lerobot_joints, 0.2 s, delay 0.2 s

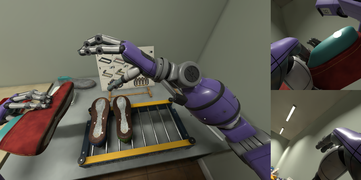R joints 64 28 -44 122 121 -31 -42, 342 115 414, -15 92 -36, 6 38 92, 95, tips 15 -8 124, 21 102 125, 4 102 125, -13 103 121. L joints -2 44 35 99 154 -93 -74, 288 313 276, 15 -91 -38, -17 35 -92, 68, tips 13 -7 124, 21 -90 128, 4 -91 125, -12 -93 122. Torso joints 467. Base. Head 6 46. Camera 150 9 556, 69 7 -72, 10 -100 0
{"right_j1.pos": 64.5, "right_j2.pos": 28.1, "right_j3.pos": -44.3, "right_j4.pos": 121.8, "right_j5.pos": 120.9, "right_j6.pos": -30.6, "right_j7.pos": -42.5, "right_grip.pos": 99, "right_thumb_x.pos": 15.4, "right_thumb_y.pos": -8.0, "right_thumb_z.pos": 124.3, "right_index_x.pos": 20.6, "right_index_y.pos": 101.7, "right_index_z.pos": 125.2, "right_middle_x.pos": 3.9, "right_middle_y.pos": 101.7, "right_middle_z.pos": 125.1, "right_ring_x.pos": -12.7, "right_ring_y.pos": 102.6, "right_ring_z.pos": 121.3, "left_j1.pos": -1.8, "left_j2.pos": 43.6, "left_j3.pos": 35.5, "left_j4.pos": 99.1, "left_j5.pos": 154.1, "left_j6.pos": -92.6, "left_j7.pos": -74.4, "left_grip.pos": 71, "left_thumb_x.pos": 13.5, "left_thumb_y.pos": -7.3, "left_thumb_z.pos": 124.4, "left_index_x.pos": 20.6, "left_index_y.pos": -90.2, "left_index_z.pos": 128.1, "left_middle_x.pos": 4.3, "left_middle_y.pos": -91.0, "left_middle_z.pos": 125.4, "left_ring_x.pos": -11.8, "left_ring_y.pos": -92.9, "left_ring_z.pos": 121.7, "t1.pos": 467.2, "forward.pos": 0.0, "left.pos": 0.0, "turn_left.pos": 0.0, "pan.pos": 5.7, "tilt.pos": 45.9}

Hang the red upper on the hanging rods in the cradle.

{"right_j1.pos": 64.2, "right_j2.pos": 26.2, "right_j3.pos": -44.9, "right_j4.pos": 122.0, "right_j5.pos": 120.5, "right_j6.pos": -29.6, "right_j7.pos": -43.0, "right_grip.pos": 99, "right_thumb_x.pos": 15.5, "right_thumb_y.pos": -7.5, "right_thumb_z.pos": 124.3, "right_index_x.pos": 20.6, "right_index_y.pos": 101.1, "right_index_z.pos": 125.2, "right_middle_x.pos": 3.9, "right_middle_y.pos": 101.8, "right_middle_z.pos": 125.1, "right_ring_x.pos": -12.7, "right_ring_y.pos": 102.8, "right_ring_z.pos": 121.3, "left_j1.pos": 9.2, "left_j2.pos": 26.2, "left_j3.pos": 35.4, "left_j4.pos": 107.5, "left_j5.pos": 153.1, "left_j6.pos": -86.6, "left_j7.pos": -61.3, "left_grip.pos": 56, "left_thumb_x.pos": 15.6, "left_thumb_y.pos": -49.5, "left_thumb_z.pos": 115.5, "left_index_x.pos": 20.3, "left_index_y.pos": -76.5, "left_index_z.pos": 128.9, "left_middle_x.pos": 4.3, "left_middle_y.pos": -76.2, "left_middle_z.pos": 123.5, "left_ring_x.pos": -11.5, "left_ring_y.pos": -85.3, "left_ring_z.pos": 122.2, "t1.pos": 468.3, "forward.pos": -0.1, "left.pos": -0.2, "turn_left.pos": 0.0, "pan.pos": 5.7, "tilt.pos": 45.9}
